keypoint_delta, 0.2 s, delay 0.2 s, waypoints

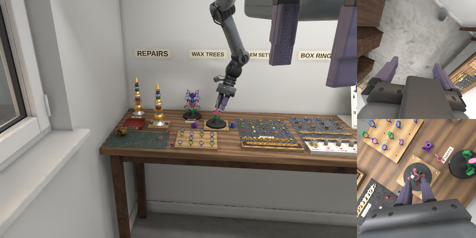R 223 530 1398, -34 91 -25, -60 0 80, 26. L 148 66 314, 0 100 0, -25 0 97, 94. Base. Camera 628, 0 39 92, 100 1 0

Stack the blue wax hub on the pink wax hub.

R574509471474500522501501536 L500500500 B500500500
